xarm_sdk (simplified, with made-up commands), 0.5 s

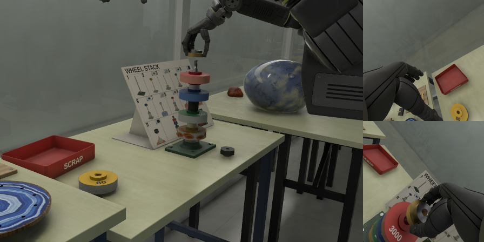R 476 -393 1072, 0 0 -100, 100 -4 0, 46, tips 13 10 105, 18 69 105, 3 69 105, -11 62 102, -24 64 92. L 566 -52 1225, 0 0 -100, -100 0 0, 81, tips 13 10 103, 18 -89 104, 3 -90 105, -11 -90 102, -24 -88 86. Base. Camera 112 876 1207, 29 -92 -27, -95 -31 5
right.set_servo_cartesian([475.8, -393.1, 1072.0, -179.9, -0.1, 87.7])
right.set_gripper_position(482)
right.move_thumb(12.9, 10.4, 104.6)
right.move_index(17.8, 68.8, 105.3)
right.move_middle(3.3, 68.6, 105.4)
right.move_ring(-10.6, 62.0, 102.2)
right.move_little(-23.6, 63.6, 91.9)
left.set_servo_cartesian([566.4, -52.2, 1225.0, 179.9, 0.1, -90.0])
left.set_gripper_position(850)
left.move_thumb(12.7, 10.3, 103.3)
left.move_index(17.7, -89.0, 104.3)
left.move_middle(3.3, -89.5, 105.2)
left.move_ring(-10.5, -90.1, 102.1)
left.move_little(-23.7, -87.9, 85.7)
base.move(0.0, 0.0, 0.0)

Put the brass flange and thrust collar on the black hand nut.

right.set_servo_cartesian([460.5, -412.7, 1082.5, -179.9, 0.5, 86.7])
right.set_gripper_position(325)
right.move_thumb(14.3, 42.3, 95.7)
right.move_index(16.6, 48.7, 101.4)
right.move_middle(4.5, 57.2, 102.5)
right.move_ring(-10.5, 57.9, 101.1)
right.move_little(-23.5, 63.4, 91.9)
left.set_servo_cartesian([566.3, -51.9, 1225.0, 179.8, 0.1, -90.0])
base.move(0.1, -0.1, 0.0)
